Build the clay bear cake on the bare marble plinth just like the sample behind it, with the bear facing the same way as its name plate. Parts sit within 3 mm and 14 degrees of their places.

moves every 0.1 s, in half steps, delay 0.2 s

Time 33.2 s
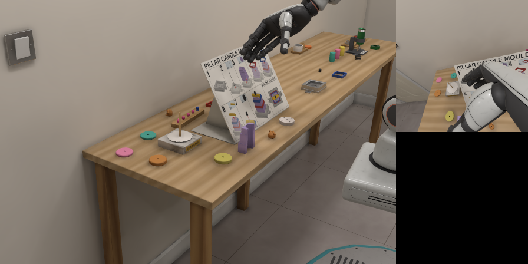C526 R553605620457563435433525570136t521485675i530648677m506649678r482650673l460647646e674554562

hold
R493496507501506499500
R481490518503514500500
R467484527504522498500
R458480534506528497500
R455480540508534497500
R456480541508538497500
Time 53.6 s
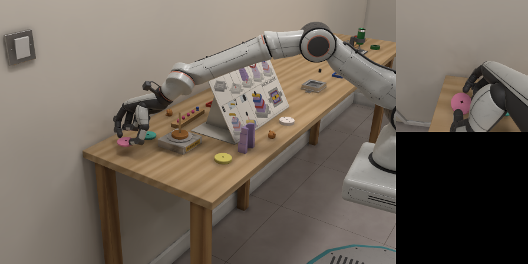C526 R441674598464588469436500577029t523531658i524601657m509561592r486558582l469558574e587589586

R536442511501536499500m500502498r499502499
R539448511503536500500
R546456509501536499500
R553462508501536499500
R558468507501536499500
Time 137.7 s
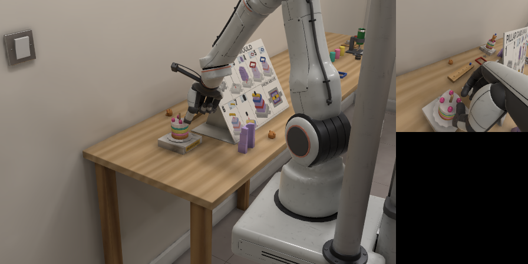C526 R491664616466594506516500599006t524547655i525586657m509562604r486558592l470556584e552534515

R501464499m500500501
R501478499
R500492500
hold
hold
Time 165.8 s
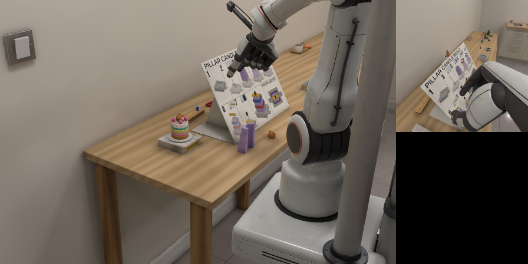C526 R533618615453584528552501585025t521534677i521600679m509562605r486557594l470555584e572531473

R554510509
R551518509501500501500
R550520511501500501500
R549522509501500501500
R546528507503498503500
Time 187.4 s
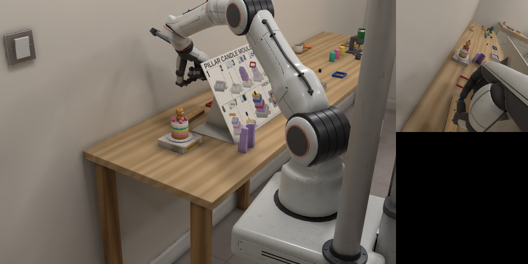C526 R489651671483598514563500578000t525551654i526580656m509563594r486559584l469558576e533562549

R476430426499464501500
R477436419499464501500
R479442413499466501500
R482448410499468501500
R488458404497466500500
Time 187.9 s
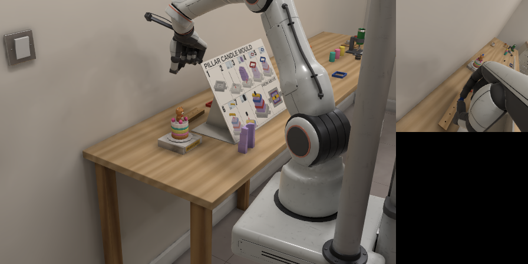C526 R481633652479597508533499595000t525551654i526580656m509563594r486559584l469558576e541544532

R494474400497466500500
R506504402496470502500
R519536411496478502500
R531562428497486500500
R536574446497492500500
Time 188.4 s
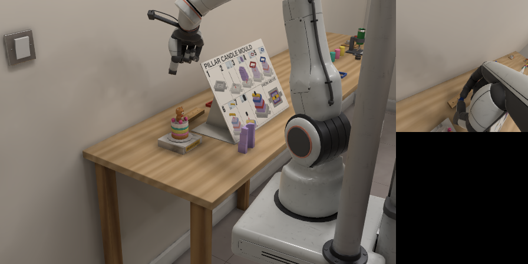C526 R479628626478598502504499600000t525551654i526580656m509563594r486559584l469558576e552533513

R534570463
R527558476
R518536487499500501500
R510516493t500503499i500498500
hold
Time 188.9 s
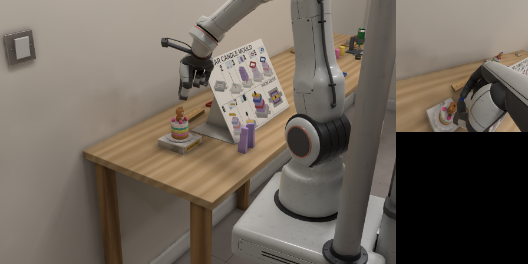C526 R487645614478598500498500600000t525551654i526580656m509563594r486559584l469558576e556531507

hold
R500498500
hold
hold
R501500501
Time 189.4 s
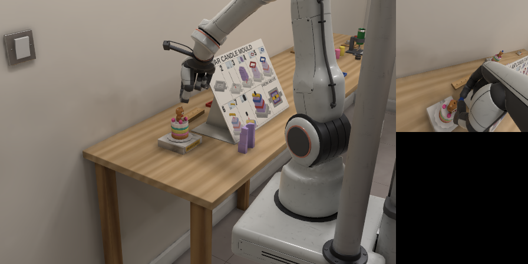C526 R488646614477597500498500600000t524552654i526580657m509563594r486559584l469558576e556531507

hold
hold
hold
R496508499
R490516499
R492518500
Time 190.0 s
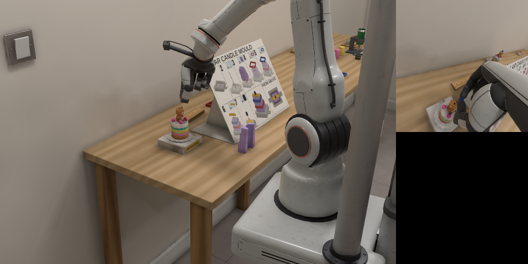C526 R487646615477597500499500600000t524552654i526580657m509563594r486559584l469558576e556532508

R494512500
R499508499
R501508499
R501510499
R501510499
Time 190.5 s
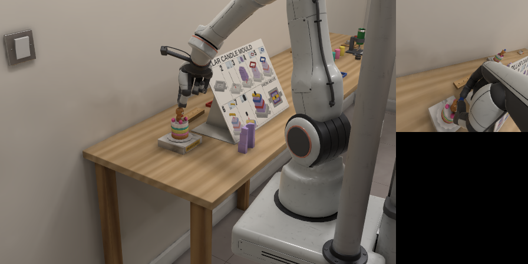C526 R486650615478597500499500600000t524552654i526580657m509563594r486559584l469558576e554532510

R501506499
hold
hold
Rt501502499
Rt500501500i500499500
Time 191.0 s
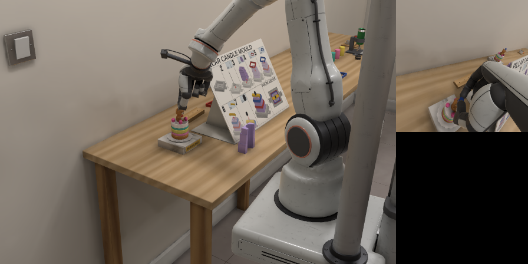C526 R486652615478597500499500600000t524552654i526580657m509563594r486559584l469558576e554533511

Rt500499500i500501500
Rt500498500
Rt500498500i500502500
Rt500497500i500503500
Rt500495500i499507500m500500502r500500501l500500501
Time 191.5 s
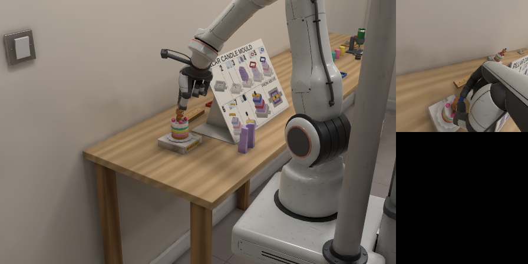C526 R486652615478597500499500600001t524550654i526581657m509563594r486559584l469558576e554533511

Rt500493500i499508499m500499506r500498504l501498503
Rm500499508r500497505l501498506
Rm500499507r500498505l501499506
Rm500500503r500500503
Rm500500503r500500503l500500503
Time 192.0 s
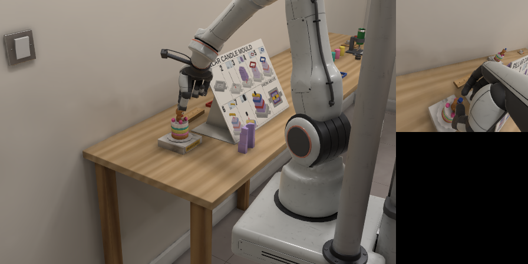C526 R486652615478597500499500600012t524543654i525591657m509562601r486556589l470555581e554533511

R500494500r500500503
R501476499r500501502
R504456498
R521444495500500506500
R541442491499498513500r500500501
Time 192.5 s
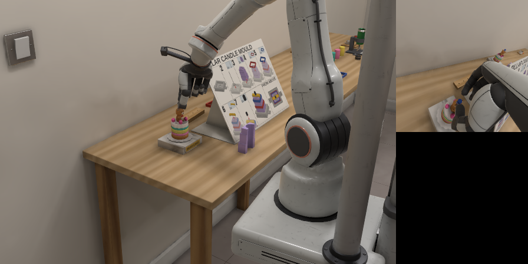C526 R486649615477597500499500600013t524542654i525591657m509561605r486557593l469556585e554532510

R553456484499500516500
R556472478501500514500
R557482476499500513500
R551488477498500511500
R543500477498500511500
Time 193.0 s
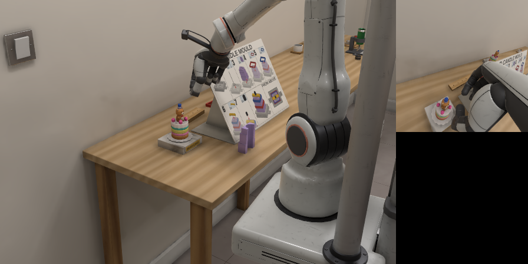C526 R497637611467594500498499600013t524542654i525591657m509561605r486557594l469556585e564529498

R539506476499500510500
R537506477499500510500
R536508479498500511500
R533514479499500513500
R529516478499500513500
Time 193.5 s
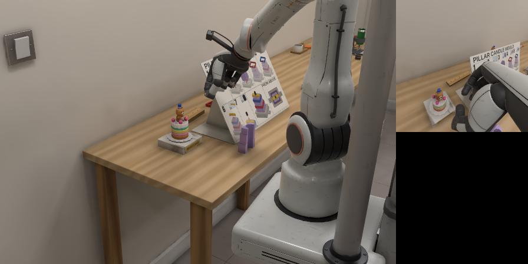C526 R508637605457590499498500600013t524542654i525591657m509561605r486557594l469556585e568529489

R518510487500500508500
R507504495
hold
hold
hold
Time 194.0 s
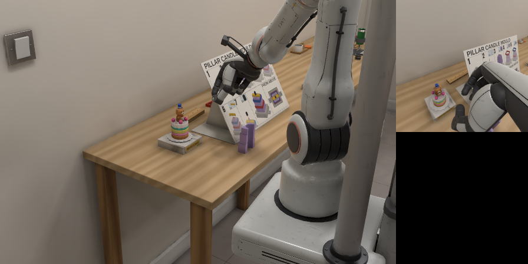C526 R512640601450586500498500600013t524542654i525591657m509561605r486557594l469556585e569529485

hold
hold
hold
hold
hold
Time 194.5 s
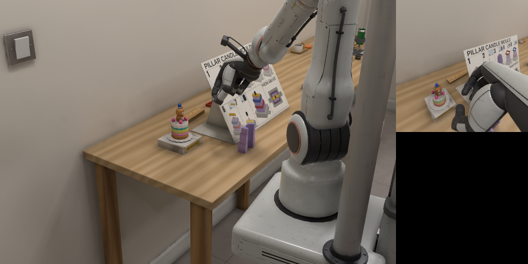C526 R512640601450587499498500600013t524542654i525591657m509561605r486557594l469556585e569529486

hold
hold
hold
hold
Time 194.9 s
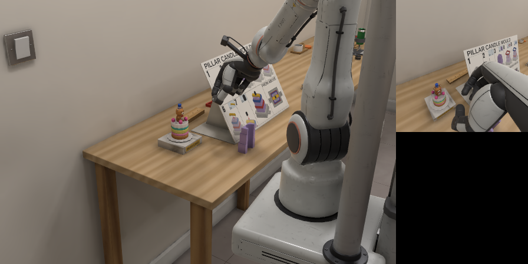C526 R512640601450587499498500600013t524542654i525591657m509561605r486557594l469556585e569529486

hold
hold
hold
hold
R500498500
done
